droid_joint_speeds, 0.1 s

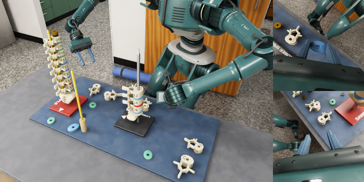R joints 81 58 -101 88 -46 55 -83, 480 -202 117, 0 72 -69, 100 1 0, 48. L joints 89 66 -120 101 -47 68 -111, 325 241 86, -41 -58 -70, -82 57 1, 46. Torso joints 380. Base. Camera 862 756 701, -46 -64 -61, -81 59 0

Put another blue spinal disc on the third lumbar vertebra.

[-0.01, -0.01, 0.00, -0.01, 0.01, 0.00, -0.01, 0.56, 0.38, 0.36, 0.24, 0.15, 0.11, 0.08, 0.75, 0.67, 0.000, 0.000, 0.000, 0.00]
